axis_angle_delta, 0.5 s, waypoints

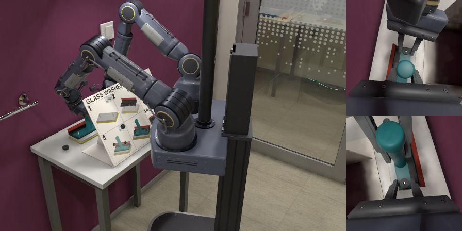R 477 -149 844, 24 35 -91, 82 -57 0, 34. L 508 -91 889, -19 -45 -87, -92 40 0, 31. Base. Camera -121 1331 1741, 14 -86 -49, -99 -17 1

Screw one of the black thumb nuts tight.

right position: 0.0 -0.1 -0.1; rotation: 0.00 0.00 1.00 38.7; gripper: 0.0
left position: -0.2 0.0 -0.5; rotation: 0.87 0.47 0.16 0.3; gripper: 0.0
base: 0.0 0.0 0.0
